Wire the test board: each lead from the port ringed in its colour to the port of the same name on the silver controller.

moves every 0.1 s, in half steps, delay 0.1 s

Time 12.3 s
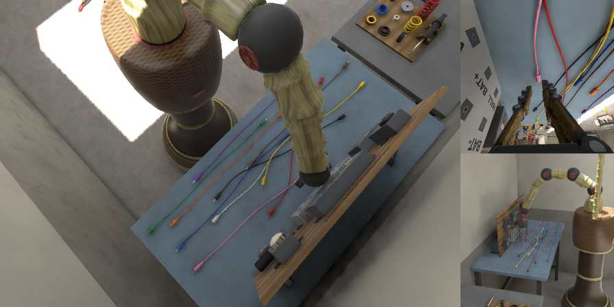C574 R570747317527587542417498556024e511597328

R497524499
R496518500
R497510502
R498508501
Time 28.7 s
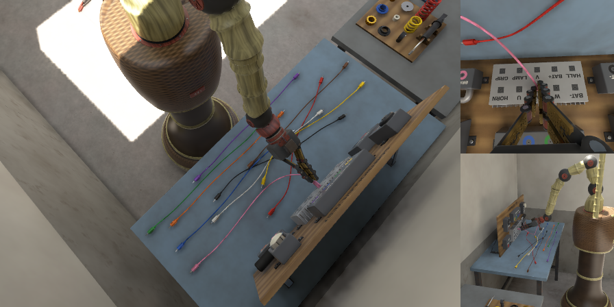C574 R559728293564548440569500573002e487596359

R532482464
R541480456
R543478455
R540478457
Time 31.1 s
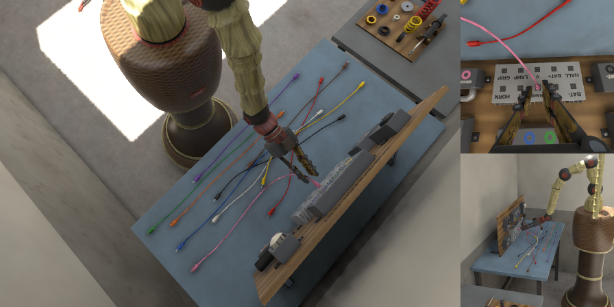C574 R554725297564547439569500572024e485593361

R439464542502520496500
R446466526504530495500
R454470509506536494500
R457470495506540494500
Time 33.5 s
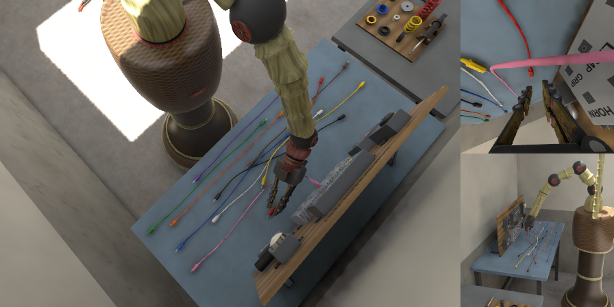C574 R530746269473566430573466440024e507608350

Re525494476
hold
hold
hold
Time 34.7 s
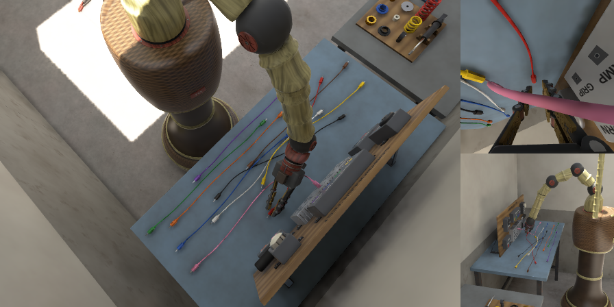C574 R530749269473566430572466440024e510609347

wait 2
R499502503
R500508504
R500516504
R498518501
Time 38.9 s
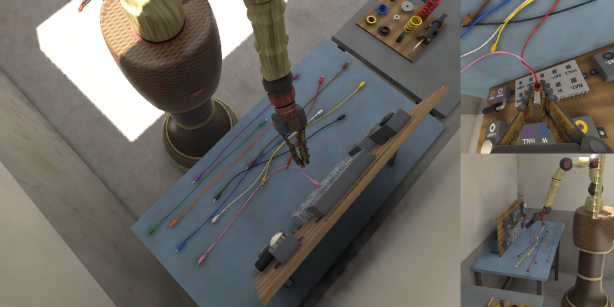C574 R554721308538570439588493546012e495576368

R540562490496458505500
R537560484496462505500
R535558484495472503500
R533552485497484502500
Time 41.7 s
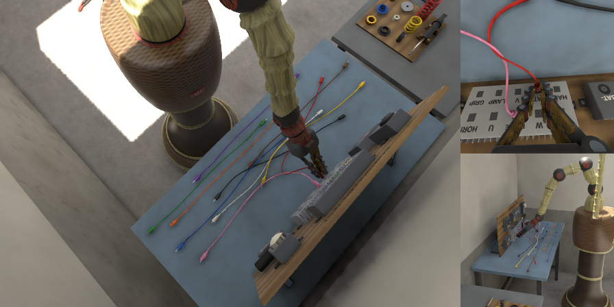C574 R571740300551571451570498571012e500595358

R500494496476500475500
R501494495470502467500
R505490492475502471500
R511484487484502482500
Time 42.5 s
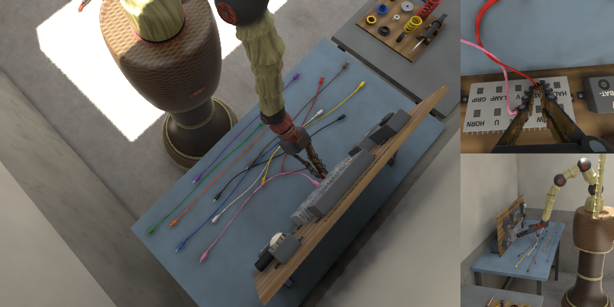C574 R571740300563550440570496571012e500606359

R517494482
R512494488
R506494491
R501496497e493512504
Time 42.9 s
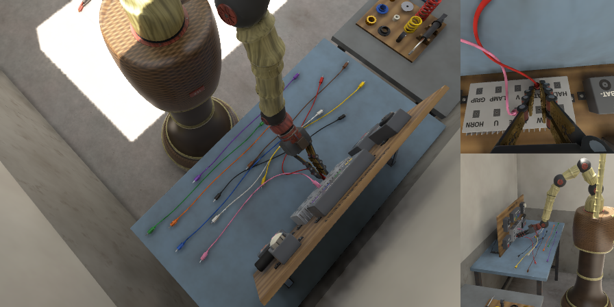C574 R571741300563549440570496571011e500607359

R498498501
hold
R497498499
hold
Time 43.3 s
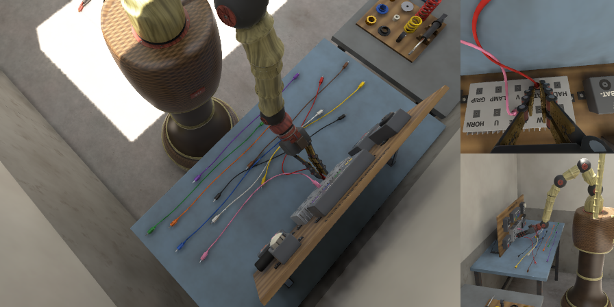C574 R571741300564548439570496571011e499608360

hold
R497498499500500500513
hold
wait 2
R497496502
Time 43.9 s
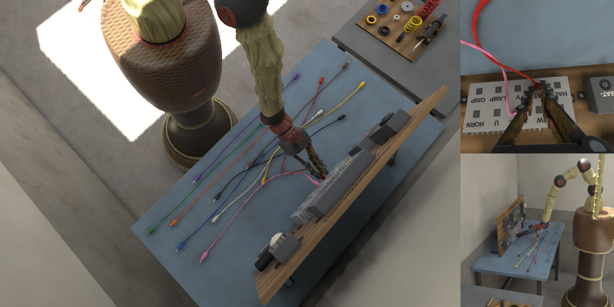C574 R571741300564548439570496571020e499608360

hold
R485490514
R467482530
R448472550500496500500
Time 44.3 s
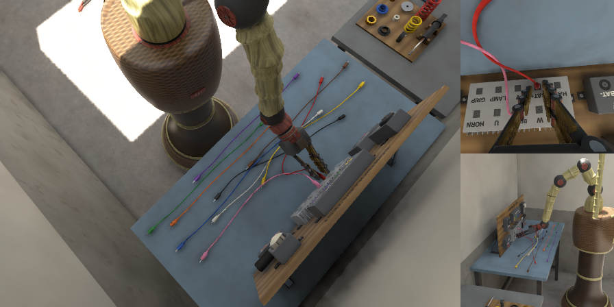C574 R570740301564548439570496571025e498606362

R441464564501488497500
R445458568504476495500
R458456565507466496500
R480458564510460497500
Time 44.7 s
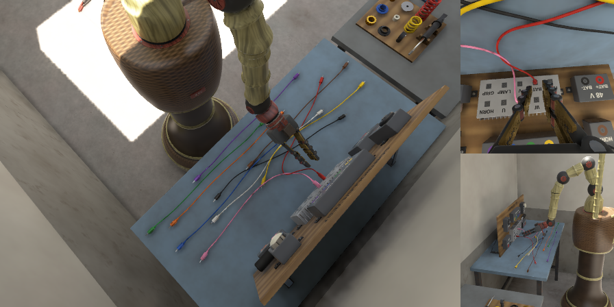C574 R559733314570548448562494578025e490596363

R502466564510458497500
R523474565511458498500
R540484562510458501500
R553492557511456503500
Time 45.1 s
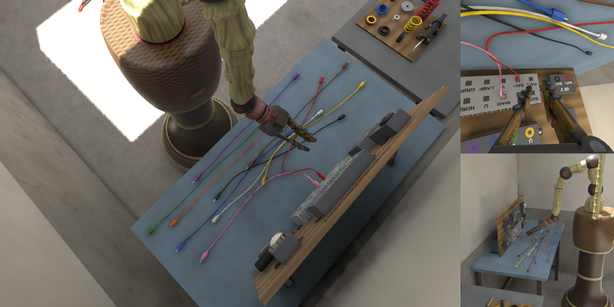C574 R560727326582550472539488591025e486590360

R557500552512456504500
R560502548512458504500
R560504545510458505500
R560506545511456507500
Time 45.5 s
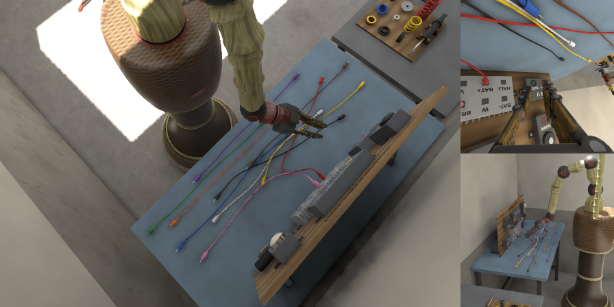C574 R572728337585553499512482597025e491590356

R562506544510456508500
R560508545509458511500
R559510544507458512500
R558516542507458512500
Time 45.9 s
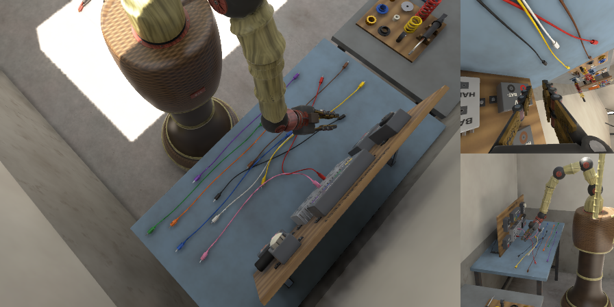C574 R585730346577558526486475596025e501593352

R557522540506458513500
R554532535504460514500
R548538529504460514500
R536550525503464512500e567568480
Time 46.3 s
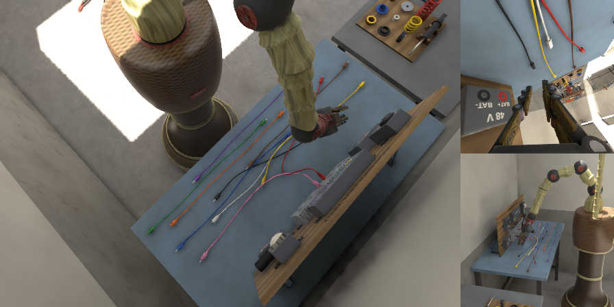C574 R596736353560563548462470587025e513601349

R526554517501472509500
R514544512499482505500
R503522505
hold
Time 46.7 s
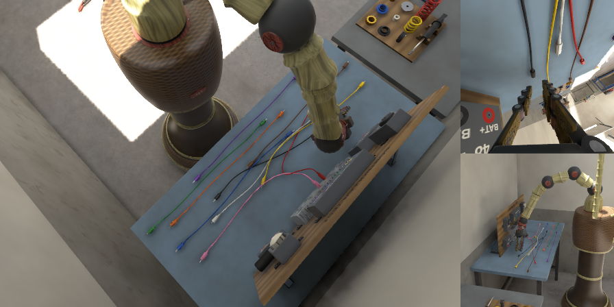C574 R602747356546567559449466579025e521611347

hold
hold
hold
hold
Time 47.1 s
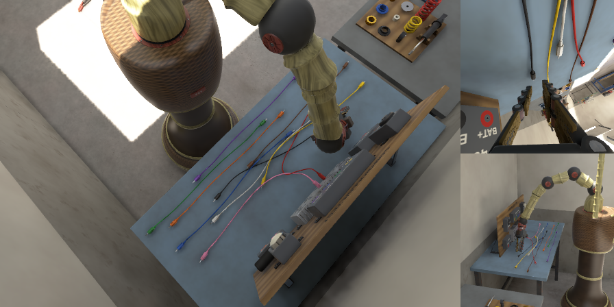C574 R602746356547567558449466579025e521611347

R496512500500498500500
R493526500
R493532500
R497524499
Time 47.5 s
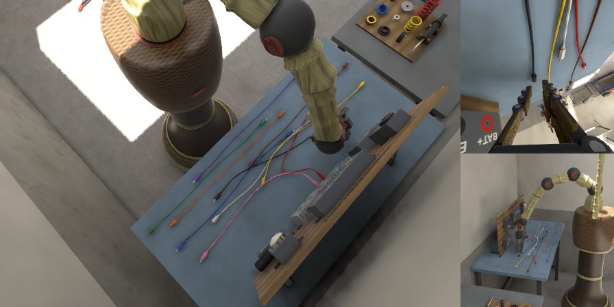C574 R601750356546567559448466579025e521614347

R497518502500500500500
R497512502500500500476
R498506501
R497504499
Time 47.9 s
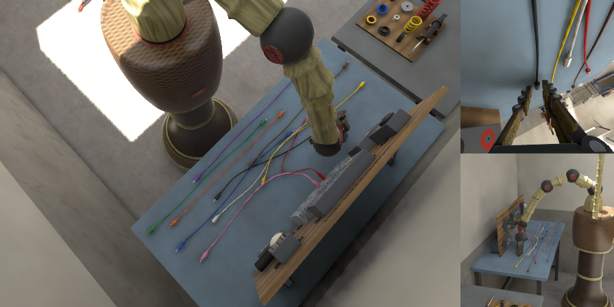C574 R601755356546567559448466579025e522619346

hold
hold
R495500503
hold
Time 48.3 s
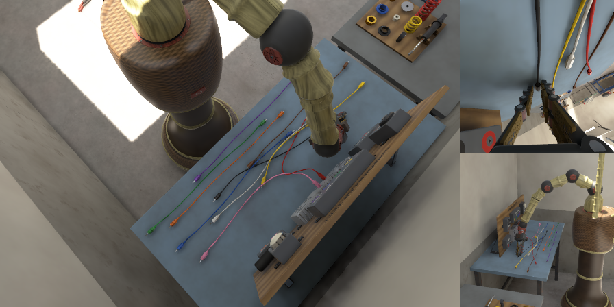C574 R601755356546566559448466579014e522619346

hold
R497494499
R493480500499506498500
R489462497496514498500
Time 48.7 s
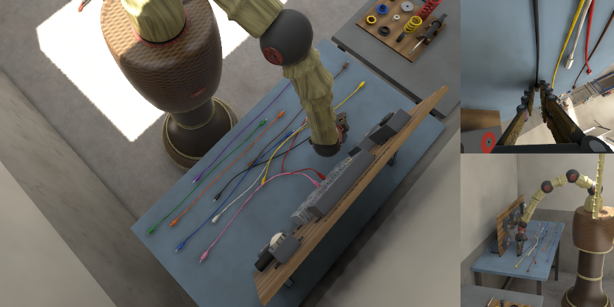C574 R601755356546567559449466579012e521618346

R486452497493524497500
R485452498493532497500
R483460499493538497500
R485462498491540496500
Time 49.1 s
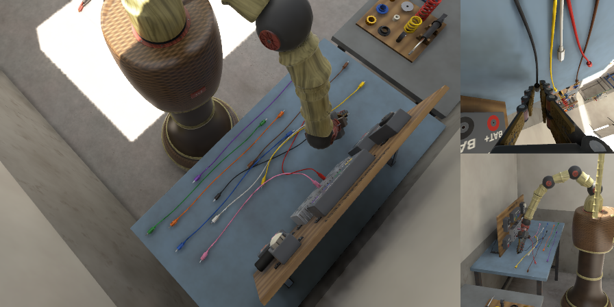C574 R599747355557567547463470588012e517605351

R482464494489540497500
R481464493489540497500
R477466488490540499500
R477468488490540499500
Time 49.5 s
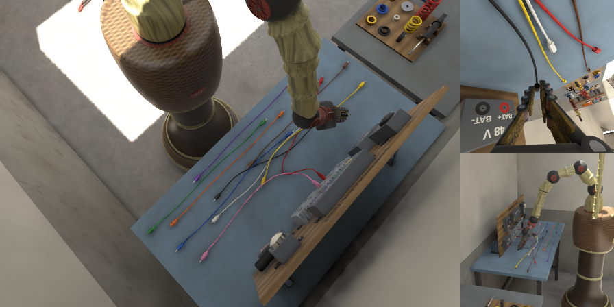C574 R596740354569569524489477597012e511595360

R475472485490540499500
R476476484489542502500
R476478480489542502500
R479478477489540502500
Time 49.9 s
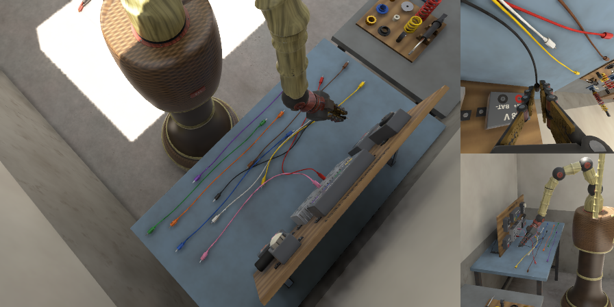C574 R591735351572570499516484597012e505589370

R486484473489540502500
R495490468490542503500
R504498467489542505500
R510502470490542506500
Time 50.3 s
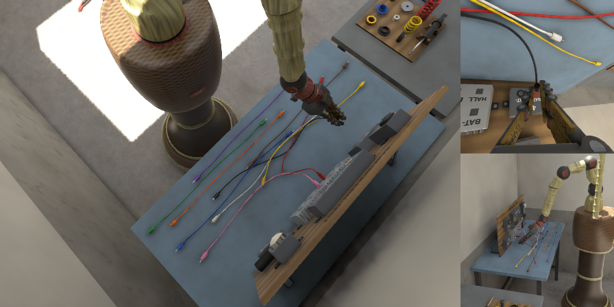C574 R589734345567570475543490590012e504588378

R516506472490542506500
R520510471491540505500
R526516466493528504500
R529518464497516502500
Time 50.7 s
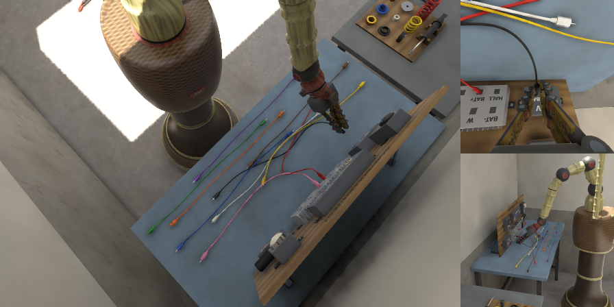C574 R593736340554571455566498575012e514592382

R519510474
R505500490499504498500
R497494499
hold
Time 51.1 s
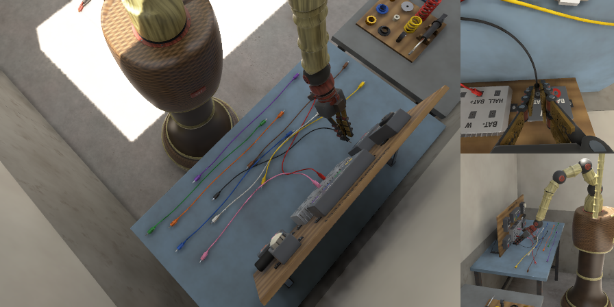C574 R596739335552570451570499572012e516594381

hold
hold
R508496493
R513494487
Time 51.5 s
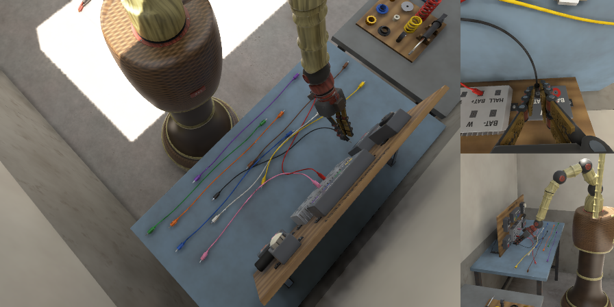C574 R596739336552570451570499572012e517595381

R515494486
R510496489
R510496489
R510492489
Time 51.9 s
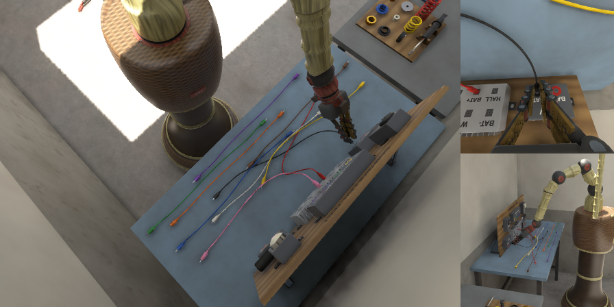C574 R600739333552570451570499572012e518595380

R508492490
hold
hold
hold
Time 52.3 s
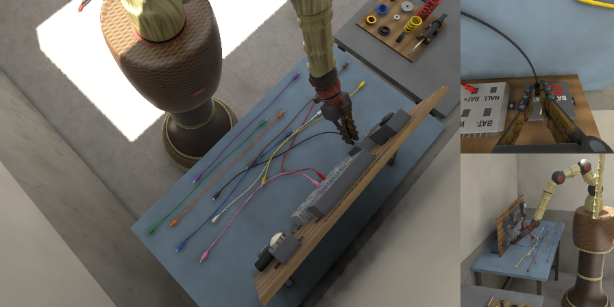C574 R601738332551571451570499572012e518595379

R501494497487500487500
R501496497476500475500
R501496497470500469500
R504490495475500473500
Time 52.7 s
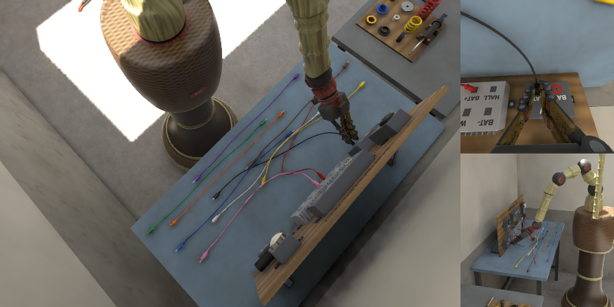C574 R600739332558559445569499572012e517603382

R512486488484500482500
R517482482
R521482480
R517490482
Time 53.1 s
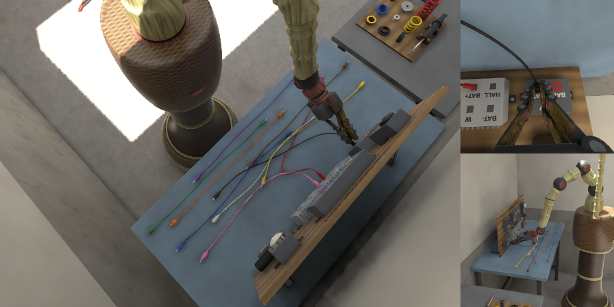C574 R601738332563549440569499572012e517607382

R517492485
R515494486
R513496490
R508496493
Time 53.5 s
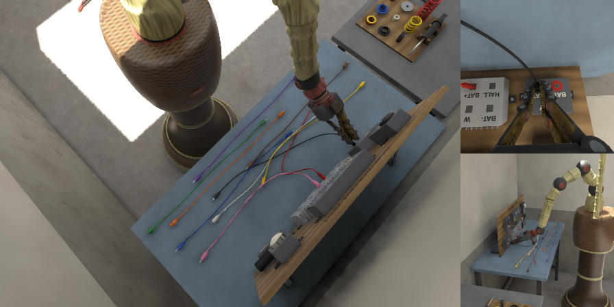C574 R601739332563549440569499572012e517608382

R502498499
R498498501
R498498501
R498498501
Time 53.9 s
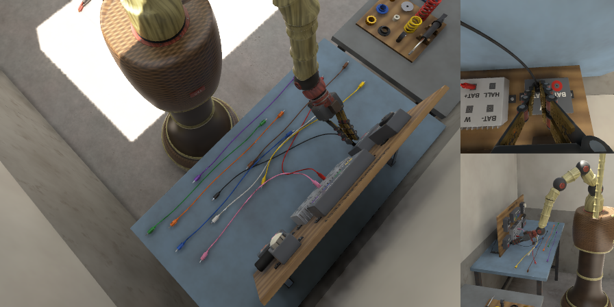C574 R601739332564548440569499572012e517608383

hold
hold
R498498501500500500512
hold
hold
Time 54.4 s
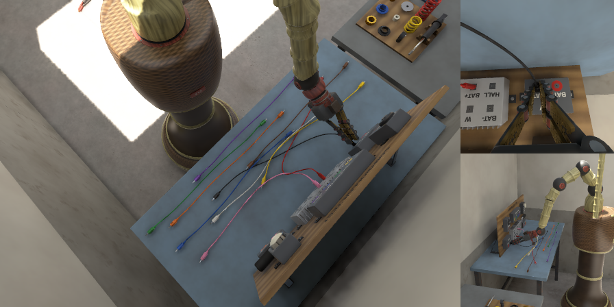C574 R601739332564547439569499572012e517608383

hold
hold
hold
R483490510e490500506
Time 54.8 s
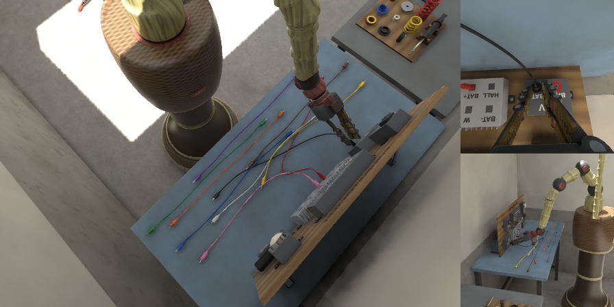C574 R601739332564548439569499572024e517608383

R465482528
R442470547502504499500
R426458559503510498500
R412450551504518495500
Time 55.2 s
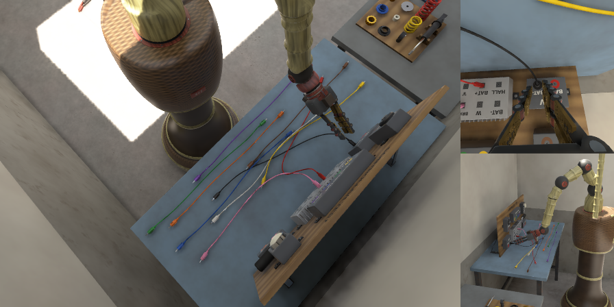C574 R591734340562548438571497570024e513601389

R402444531506528494500
R398444501508536493500
R396448472509538495500
R398458447509538495500e466458490
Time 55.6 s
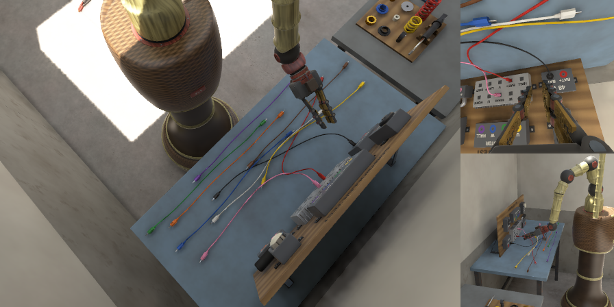C574 R572724342551549429584491554024e507589394

R399466433510538494500
R402472426509538492500
R403474425509538492500
R405478424511538491500
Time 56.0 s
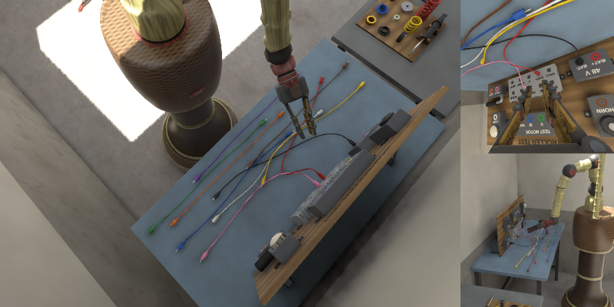C574 R553719327535553422594483531024e499581388

R405482424511538491500
R404492423511538491500
R405506424511536491500
R417530429513534490500
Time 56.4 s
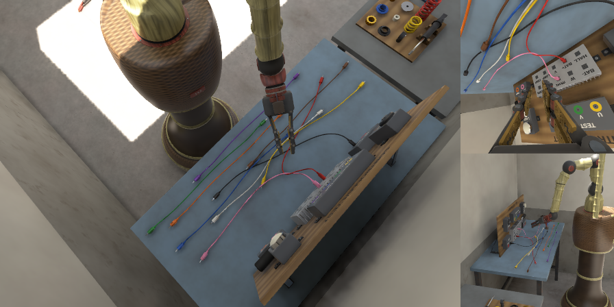C574 R535717312519558420597476505024e493577379

R432562438513534490500e520540436
R451588450512534488500
R469604460512532488500
R479602473510528489500
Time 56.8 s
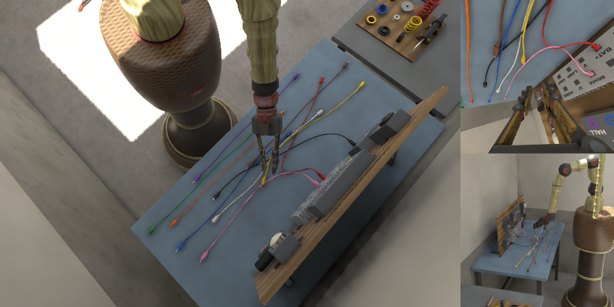C574 R525733301506564423593469481024e497588368

R484586482508520490500
R488558488505512492500
R494526494
hold
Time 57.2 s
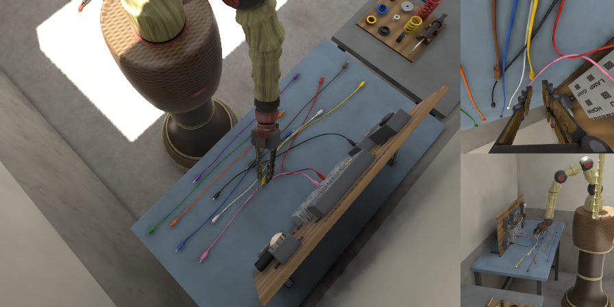C574 R523747298501566425589466471024e500599363

R498496501
hold
hold
hold
R496498498500510500500
